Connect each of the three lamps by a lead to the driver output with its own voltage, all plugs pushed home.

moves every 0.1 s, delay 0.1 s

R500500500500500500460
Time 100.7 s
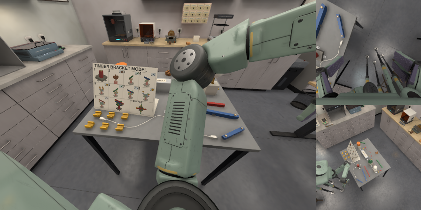C543 R590548274501600500534499406120e524531319

R497505506500502499460
R493512515501504497460
R488521527502507495460
R484528536502510493460e458527519
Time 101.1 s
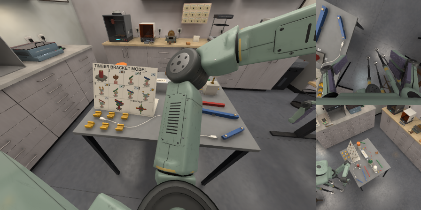C543 R588551278504600501530499405103e522533321

R482534541502512491460e442526516
R480536544502512491460e432522509
R480537543502513491460e434526505
R481538543501513491464e437531501
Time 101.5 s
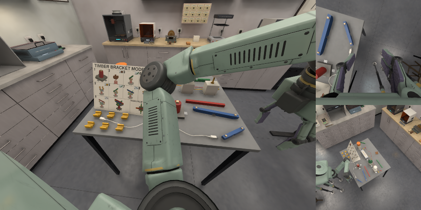C543 R580565295516599502514500401066e501544327

R482537541500512490500e441533496
R482538541500512491500e445538494
R482539538500512491500
R483543537500513491500
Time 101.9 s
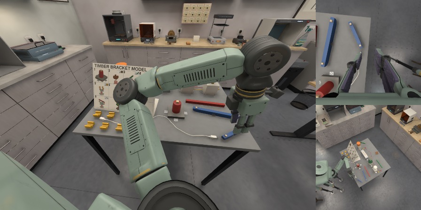C543 R573580312529596498496499400035e477558327

R486540530500511491500
R490534521500509493500
R496521510500505496500
hold
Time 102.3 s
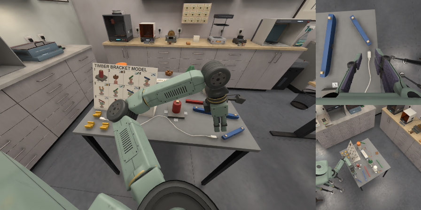C543 R568596322539592492481500402035e465580324

R500502501
hold
hold
R500501500500500501491
R499506498
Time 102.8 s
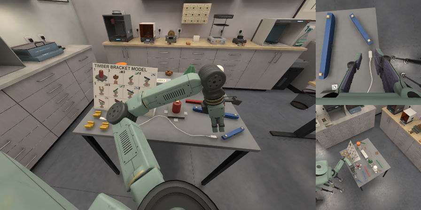C543 R568597323539592492481500402035e464583323

R498514497500498500500
R497523496500497500500
R497529495500496500500
R498527496
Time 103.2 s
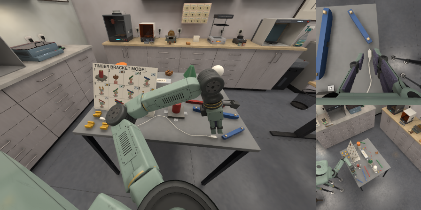C543 R567602322539592493483500401026e462586322

R499522498
R500515500
R500510500
hold
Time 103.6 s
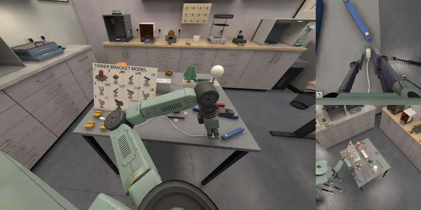C543 R566612321539592494485500401026e460591320

R499502500
hold
R500500500
hold
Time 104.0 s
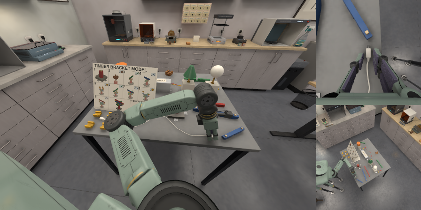C543 R566613321539592494485500401026e459592320

R500501500
R500503500501499500474
hold
R500501499500500500500
hold
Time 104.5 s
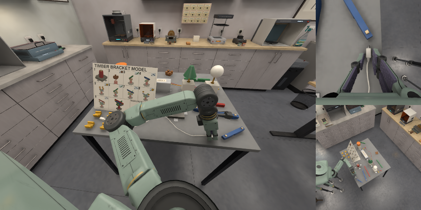C543 R566614321539592495486501401018e459593320

R500500500
hold
hold
hold
R500500500500500500510
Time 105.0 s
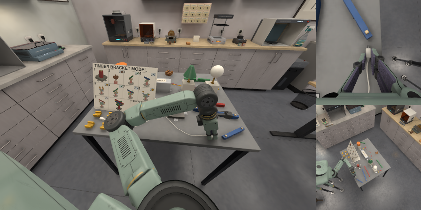C543 R566614321539592494486500401013e459593320

R500500500500500500507
hold
hold
R501501500
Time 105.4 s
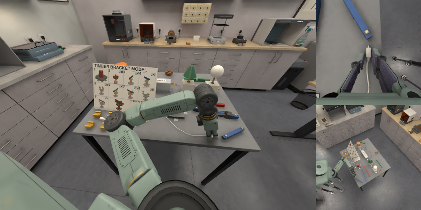C543 R566614321539592494486500401020e459593320

R501503500
R501503500500500500480
hold
hold
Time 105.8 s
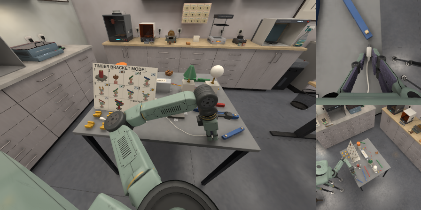C543 R567615321539592494486500401017e459593320

hold
hold
hold
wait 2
R500501500500500499510
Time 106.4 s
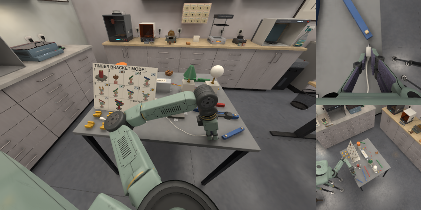C543 R567615321539592494486500401013e459593320

R500501500500500499507
R500501500500500500500
hold
R502501499
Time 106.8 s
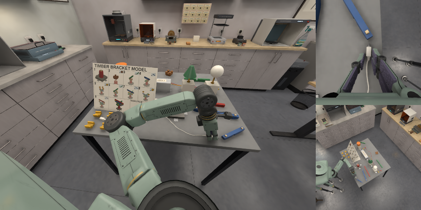C543 R567615321540592495486500401020e459593319

R504501499
R504501499
R503501499
hold
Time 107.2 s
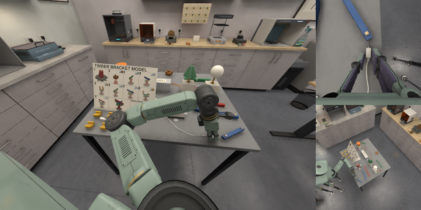C543 R567615321539592494486500401020e460593320

hold
hold
hold
R501502499500500499480
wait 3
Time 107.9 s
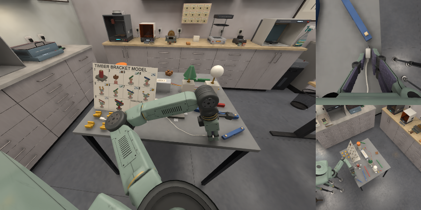C543 R568615320540592494486500401016e460593320

hold
hold
hold
hold
Re504507501
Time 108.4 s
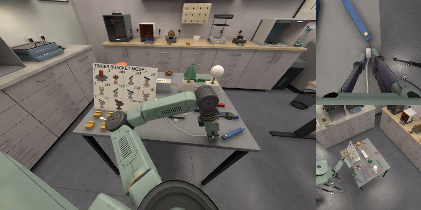C543 R568615320540592494486500401013e460593320

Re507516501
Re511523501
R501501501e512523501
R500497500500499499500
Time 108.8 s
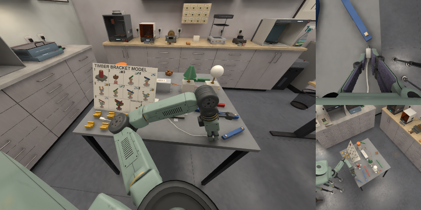C543 R568615320540592494485500401013e462598321

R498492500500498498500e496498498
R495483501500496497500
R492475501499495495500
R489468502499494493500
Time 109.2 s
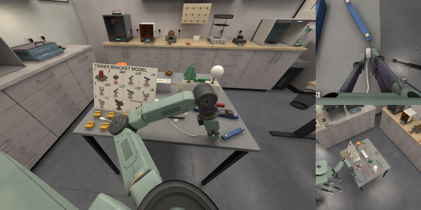C543 R567610320543590496489501401014e462600320

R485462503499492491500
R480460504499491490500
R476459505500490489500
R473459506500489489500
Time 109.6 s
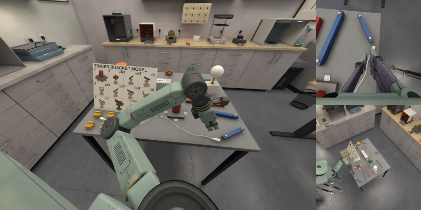C543 R560595322554584501501500400003e455597316

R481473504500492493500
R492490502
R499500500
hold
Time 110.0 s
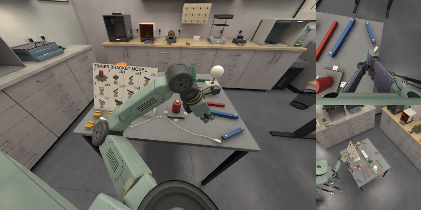C543 R553585323561579506510500401000e448597311

R500500500500500500535
R502502500500501501500
R505504498500504503500
R510509496500508506500
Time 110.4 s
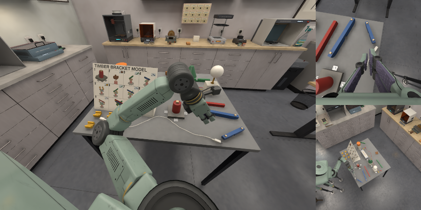C543 R554586323560580506509500400008e449597311

R516515494500512509500
R520519493500514511500
R521520492501515513500
R520521492502516513500
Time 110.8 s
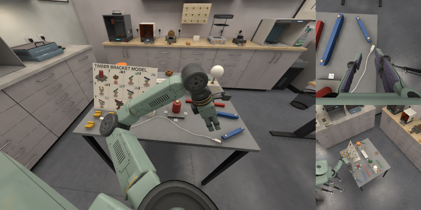C543 R560592320549587496492500400035e455593317

R519522493502516512500
R518522494503516512500e528485517
R516523494504515512500e522475513
R511519495504512509500e515477508
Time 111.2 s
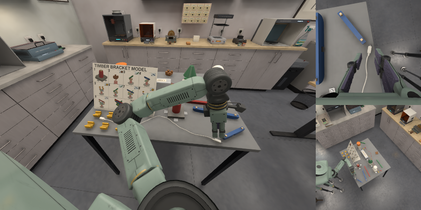C543 R568601318531594490469500405035e468586325

R506515497503509506500
R503509499501505503500
hold
R500500500
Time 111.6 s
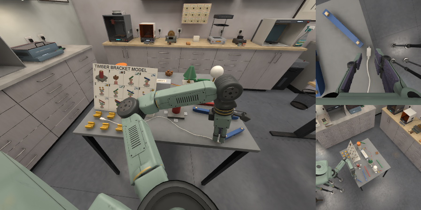C543 R571607316522597490459500409035e473581328

hold
hold
R500501500500500500491
R499506500500502500500
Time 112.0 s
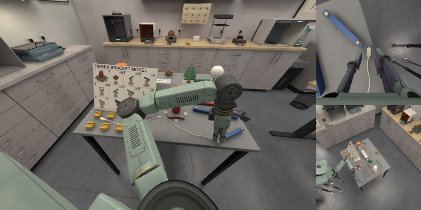C543 R571607317522597490459500409035e473581328

R499511500501503500500
R499517500500503500500
R499518500500502500500
R500516500
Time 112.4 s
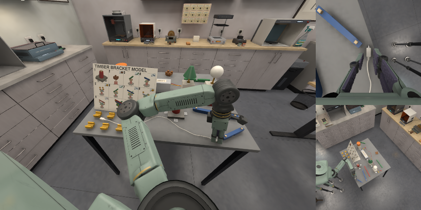C543 R570612317522597489456500410026e472584328

R500511500
hold
hold
R500501500500501501474
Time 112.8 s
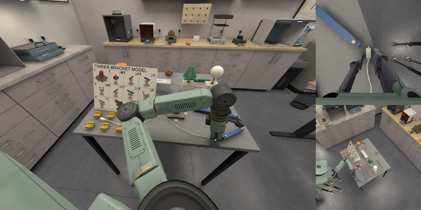C543 R570616317522597489455500411026e472587327

hold
R500501500500500500500
R500501500
hold
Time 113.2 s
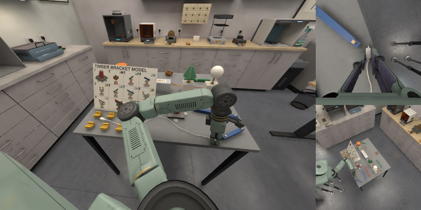C543 R570616317522597489455500411014e472586327

hold
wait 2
R499497501500498499500
R497492503499496498500
R495484505498493496500
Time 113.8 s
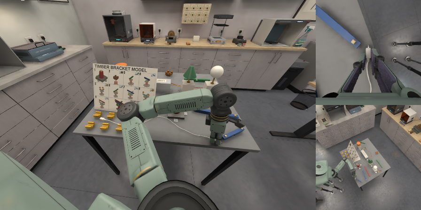C543 R570616317522597489456500410013e471586327

R492477507498491494500
R489471509498488493500
R486467510497486491500
R483464510497485490500
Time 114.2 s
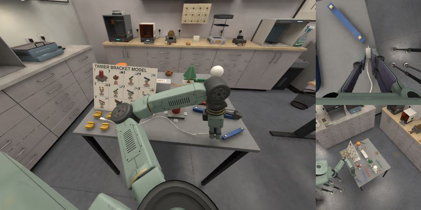C543 R567607319531595490467501406013e465585324

R479462510497485489500
R476463509498485489500
R473464509498485488500
R470462509499485487500
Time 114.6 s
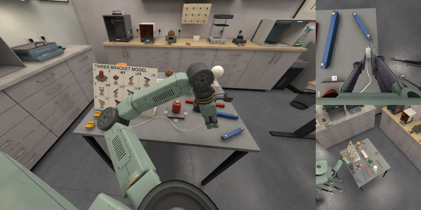C543 R559592323546589495488500401013e454585317

R468462508500486487500
R466462507501486487500
R464463507501487488500
R461462507501486487500e478511473
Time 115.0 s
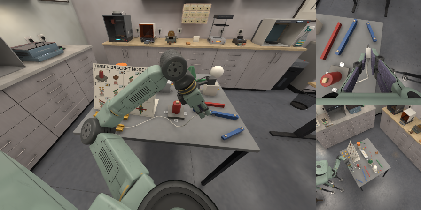C543 R546577326561579506509501400013e442588306

R460463508502486487500
R460463507503486487500
R459462507504487487500
R459463506505487487500
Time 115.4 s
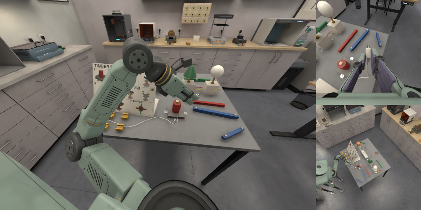C543 R529560329572566522529500404013e434591295

R458463506505486488500
R459463506505486489500
R458462507506486489500
R459462506507486489500
